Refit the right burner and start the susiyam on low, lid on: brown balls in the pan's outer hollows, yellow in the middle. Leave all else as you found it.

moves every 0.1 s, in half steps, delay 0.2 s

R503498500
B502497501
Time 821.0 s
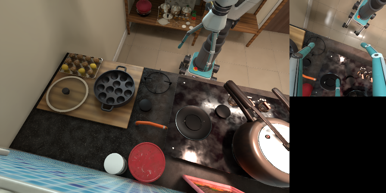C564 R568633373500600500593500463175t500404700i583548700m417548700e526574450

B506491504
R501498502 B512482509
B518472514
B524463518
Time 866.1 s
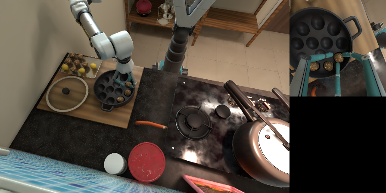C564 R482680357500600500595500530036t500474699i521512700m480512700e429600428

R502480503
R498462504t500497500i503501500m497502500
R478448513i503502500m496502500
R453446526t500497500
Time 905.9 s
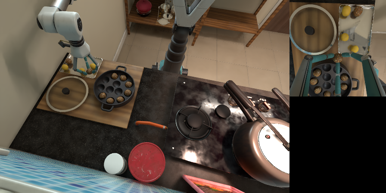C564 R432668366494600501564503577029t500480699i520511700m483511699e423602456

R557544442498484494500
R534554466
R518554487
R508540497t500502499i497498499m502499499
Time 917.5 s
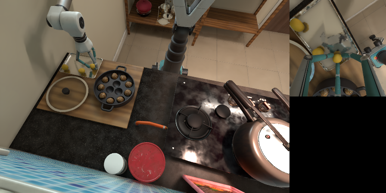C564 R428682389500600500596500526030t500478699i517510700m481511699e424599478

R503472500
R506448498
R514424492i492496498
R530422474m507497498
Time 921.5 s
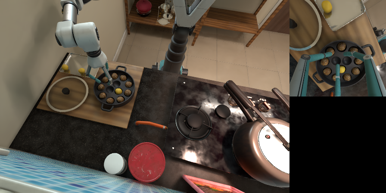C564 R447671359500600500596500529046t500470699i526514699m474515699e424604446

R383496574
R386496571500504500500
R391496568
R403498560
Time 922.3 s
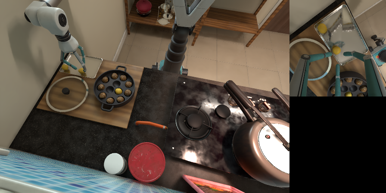C564 R414671379500600500596500527046t500470699i526514699m474515699e423600469

hold
hold
hold
hold
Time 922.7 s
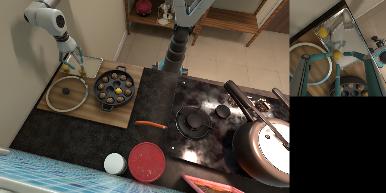C564 R412674380500600500596500527046t500470699i526514699m474515699e423600470

R503514500
R504528499
R504540499501502502500
R503538498t500502500i498499500m502499500
R503528500t500505500i496498500m504498500
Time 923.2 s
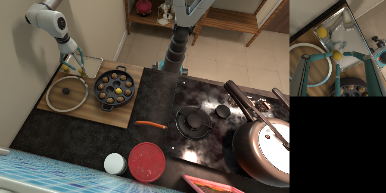C564 R412678380500600500596500527046t500470699i526514699m474515699e423601469

Ri496498500m504498500
Rt500505500i496498500m504498500
Rt500505500i496498500m504498500
Rt500505500i496498500m504498500
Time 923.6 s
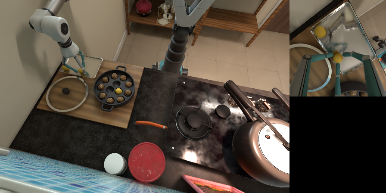C564 R412681380499600500597500526037t500475699i522512699m478513699e423601469

Rt500505500i496498500m504498500
R503498500t500502499i497498499m503498499
Rt500505498i492496497m507496497
hold
Ri493496498
R504488502
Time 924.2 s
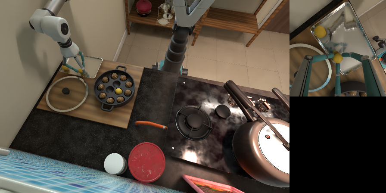C564 R412682380499600500597500526030t500480699i519511699m481511699e423601469

R504474502m506497499
R507450500
R513426498
R533422488500498500500
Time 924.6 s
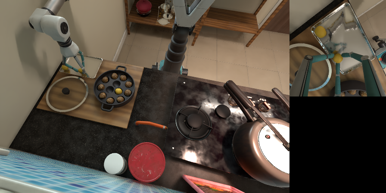C564 R412679380499600500597500526029t500480699i518511699m481511699e423601469

R564438476
R595462464500496500500
R617480454
R628490453500496500500
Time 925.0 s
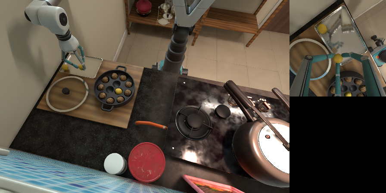C564 R418669378500600500596500527029t500480699i518511699m482511699e423600468

R633494449e500508434
R634496451499496498500e503504429
R633496449499496498500
R628502453
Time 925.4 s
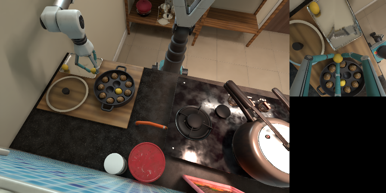C564 R441668368499600500596501529029t500480699i518511699m482511699e423602455

R618512455499496498500
R596530466
R567550477
R539558489
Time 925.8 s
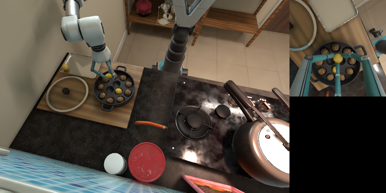C564 R460670360500600499595500531029t500480699i518511699m482511699e425604442

R518554497
R507536500500500500500t500502499i498498499m503498499
R503520500t500501500i500500501m499500500
R503508500t500499500i501501500
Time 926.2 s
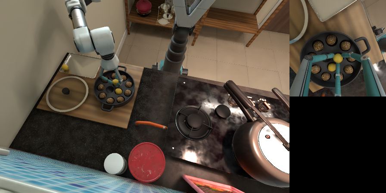C564 R464678359500600500595500531029t500480699i518511699m482511699e426606439

Rt500498500i501501500m498501500
Rt500495500i503502499m497502500
Ri503502500
hold
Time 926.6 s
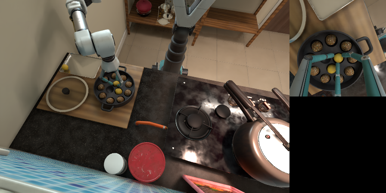C564 R464680359500600500595500531032t500478699i519512699m480512699e426607439

Rt500499500
R501494502i501500500
R501482502
R500466503
R486448508500500503500
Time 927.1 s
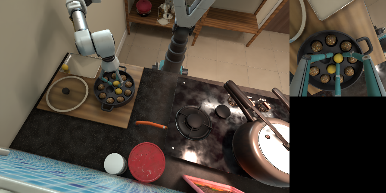C564 R464679359500600500595500531038t500475699i522513699m478513699e426607439

R464442516501500504500t500496500i503502500m497502500
R433452526500502507500
R403472537503502510500
R385486542504502512500
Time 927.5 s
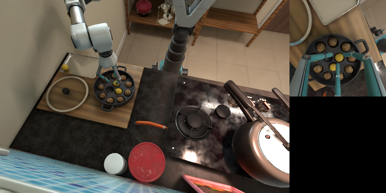C564 R459672361498600500595502531044t500471699i525514699m476514699e425605442

R376494547504502512500
R374498548502502513500
R372498547503502515500
R372498547503502515500
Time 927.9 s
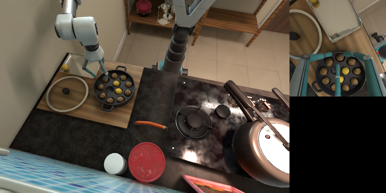C564 R442670366493600501595506530046t500471699i525515699m475515699e424603450

R373498546503504515500
R373498546502504513500
R374496548502504513500
R374496548502502513500
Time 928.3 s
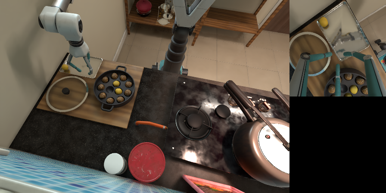C564 R421671374486599503595513529046t500471699i525515699m475515699e423602460

R378498545503502515500
R390500542502502513500
R408504533501502512500
R437512525
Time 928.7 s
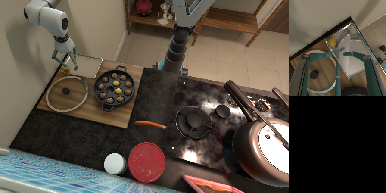C564 R400671382479598505594519528046t500471699i525515699m475515699e423601467

R464518516
R484516509
R495508503
hold
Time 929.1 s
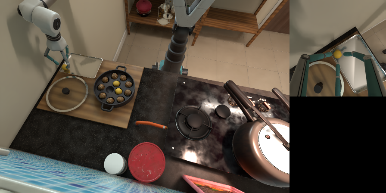C564 R389673385476597505594522527046t500471699i525515699m475515699e423600470

hold
R503498500501500502500
hold
hold
R504496502
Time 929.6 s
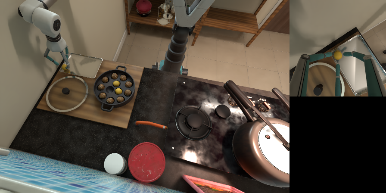C564 R388674386475597505594523527046t500471699i525515699m475515699e423600470

R501504502499500498500
R498520501498500497500
R494534502497500492500
R492538503497500492500
